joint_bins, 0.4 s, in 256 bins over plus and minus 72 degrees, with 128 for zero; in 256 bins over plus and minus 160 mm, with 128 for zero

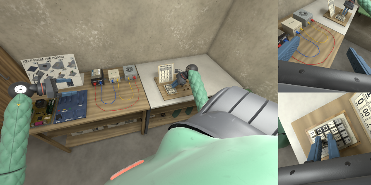R joints -8 28 39 95 58 -100 102, 509 -710 84, 29 40 -87, 81 -59 0, 15. L joints 29 21 -25 106 -94 77 -49, 732 1 337, -1 -91 -42, -100 2 -1, 110. Torso joints 945. Base. Camera 123 -49 839, 51 -38 -77, -59 -81 0

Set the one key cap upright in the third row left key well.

125 135 117 128 137 128 119 21 128 128 128 128 128 128 128 255 128 128 128 128
